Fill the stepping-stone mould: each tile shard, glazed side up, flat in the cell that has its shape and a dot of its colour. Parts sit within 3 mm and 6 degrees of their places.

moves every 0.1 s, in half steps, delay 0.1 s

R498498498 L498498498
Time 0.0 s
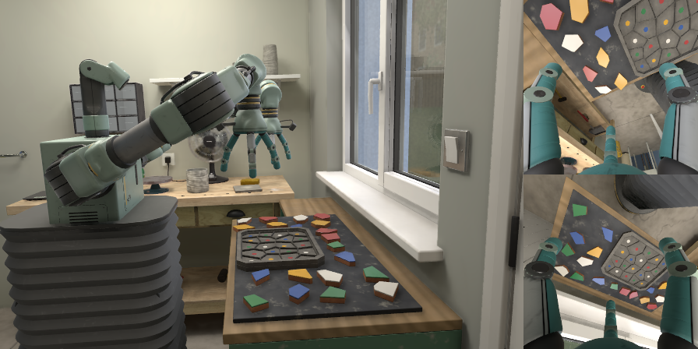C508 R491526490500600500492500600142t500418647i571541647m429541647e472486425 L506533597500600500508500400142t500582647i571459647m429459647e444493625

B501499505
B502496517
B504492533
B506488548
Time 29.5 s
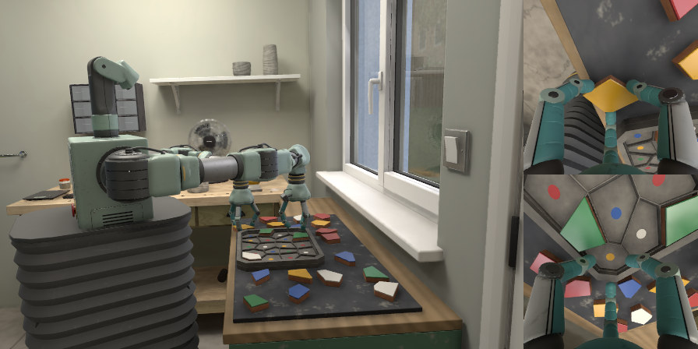C508 R527591573500600500455500589050t500467646i529516646m471516647e496527509 L477598598500600500595500530054t500534646i530482646m468482646e414534629

R494502487
R493498485
R495496485
hold
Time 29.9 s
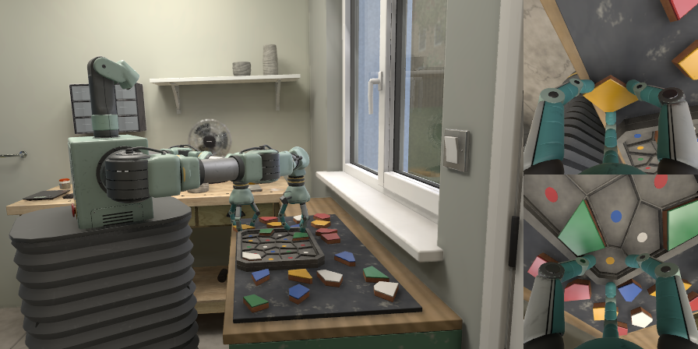C508 R527592572500600500455500589050t500467646i529516646m471516647e498527507 L477598598500600500595500530054t500534646i530482646m468482646e414534629

R497494492
R498484500
R499474504
R499476504
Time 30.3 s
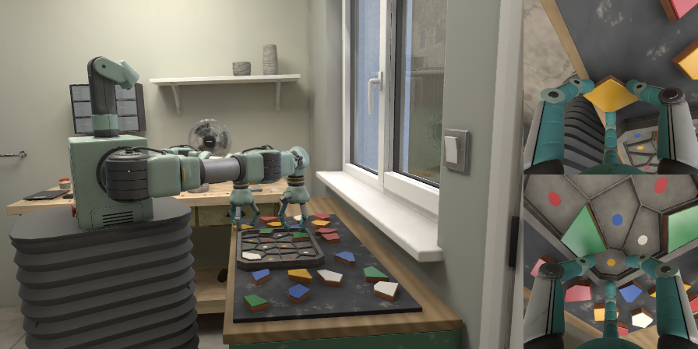C508 R527591572500600500455500589050t500467646i529516646m471516647e498527506 L477598598500600500595500530054t500534646i530482646m468482646e414534629

hold
hold
hold
R505492481t500496500i504502500m496502500 L499490496
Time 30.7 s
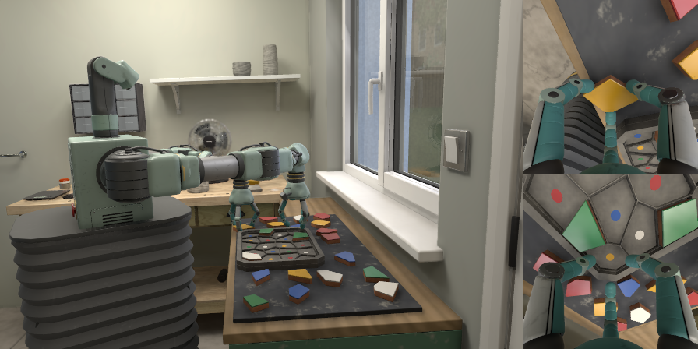C508 R527589573500600500455500589050t500467646i529516646m471516647e497525508 L477598598500600500595500530054t500534646i530482646m468482646e414534629

R510488464500498500500t500493500i507504500m493504500 L499480496
R522488438500496500500 L501460494500502500500
R531492416500494500500t500496500 L506446487500504500500
R541496392500492502500i501501500 L514440475500510500500
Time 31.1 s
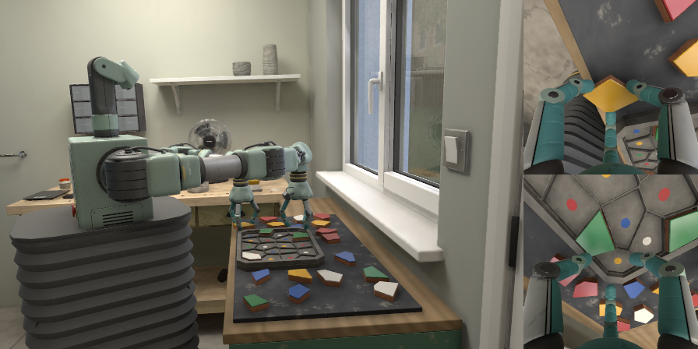C508 R529587567501600500454500589063t500460646i535520647m466520647e501524503 L477594598500600500596500529054t500534646i530482646m468482646e414532629

R546498377500492502500 L524444462500514500500
R551498370500492502500 L534462448500516500500
R551498368500492500500 L542478434500516500500
R551498368500492500500 L547492427500516500500
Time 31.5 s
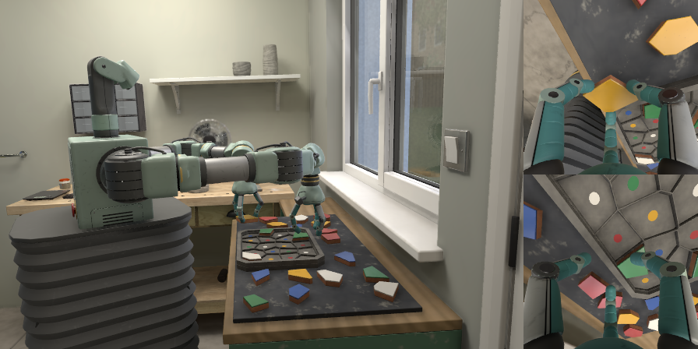C508 R537587547500600500450500586065t500460646i535520647m465520647e511524483 L481587592500600500598500522054t500534646i530482646m468482646e419527627

R551498366500492500500 L550496423500516500500
R553496365500492500500 L552498422500518500500
R553496367500492500500 L552496420500518500500
R551496370500492500500 L552496420500518500500
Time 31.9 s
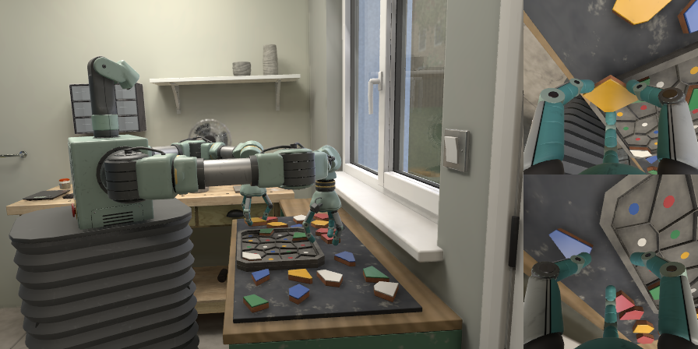C508 R546588525500600500446500584065t500460646i535520647m465520647e516523462 L490586579500600500599500512054t500534646i530482646m468482646e430526619

R551498370500492500500 L552496420500516498500
R551498368498492500500 L552498422500516498500
R551498368498492500500 L552498422500516498500e561506431
R551496370 L552498422500518500500e560508425
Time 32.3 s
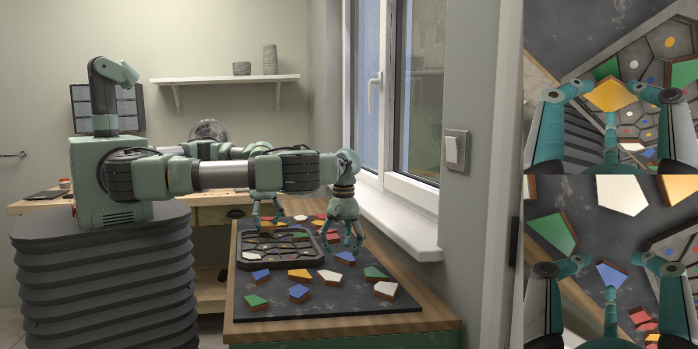C508 R555588502500600500442500581065t500460646i535520647m465520647e516522445 L499586565500600500600500502054t500534646i530482646m468482646e441526609

R550498372500494500500 L550498425500518500500
R550500374500492500500 L549496427500518500500t500491498i487505497
R547506381500492500500 L545496430500516498500
R541514394500492500500 L540498437500516498500
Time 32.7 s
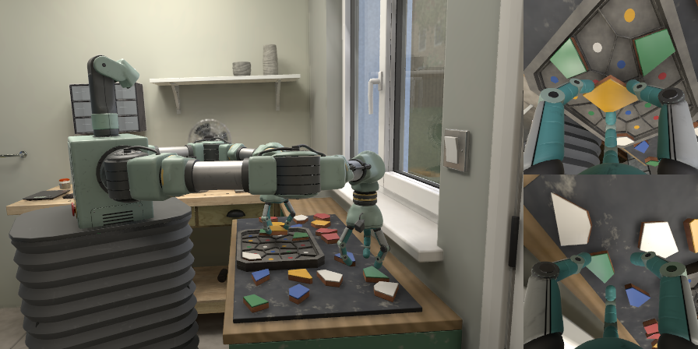C508 R564588480500600501438499579065t500460646i535520647m465520647e514521432 L508586552499600500600501492055t500534646i530482646m468482646e450526597

R532520412500492498500 L534502448500516498500
R522522436 L524508463500514498500
R515520457498494498500 L514512475500512500500
R507512479 L506510487500508500500
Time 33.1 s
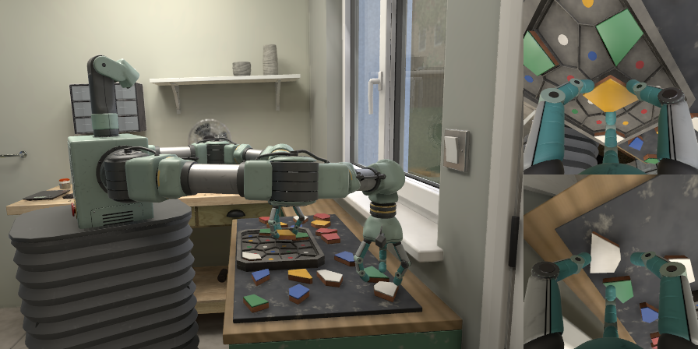C508 R569592466500600501435499576065t500460646i535520647m465520647e512523425 L514587543500600500599500483055t500534646i530482646m468482646e456526586

hold
hold
hold
hold
hold
